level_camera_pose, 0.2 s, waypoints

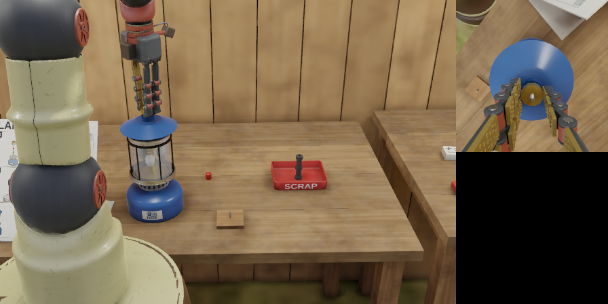R -206 524 1205, 0 100 1, -71 -1 70, 29. Base. Camera 825, -1 48 88, 100 1 0
R449631551500600501429499570029 B500500500

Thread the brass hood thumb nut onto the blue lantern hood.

R449631551499600500408499539019
